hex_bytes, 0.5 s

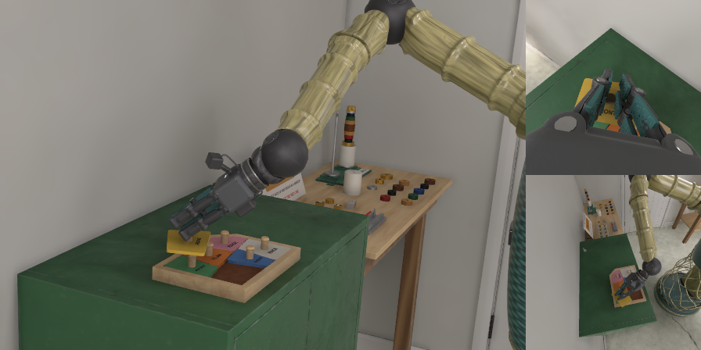R -115 499 1452, -76 64 8, 6 -4 100, 15. Base. Camera 1512, 2 26 96, 100 -6 0

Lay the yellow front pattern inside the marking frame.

4F87DF5764D383DA91FEF800800800
